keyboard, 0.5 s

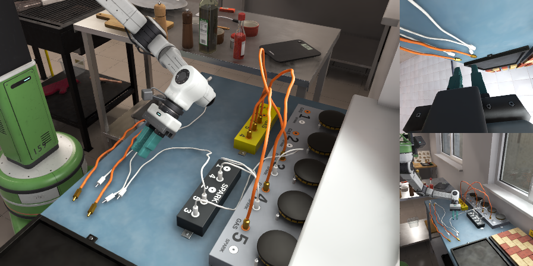R -155 624 732, -59 65 -49, 64 1 -76, 21. Base. Camera 721, 0 61 79, 100 -1 0

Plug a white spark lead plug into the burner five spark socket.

> a9 f27 s8 k2 q19 j1
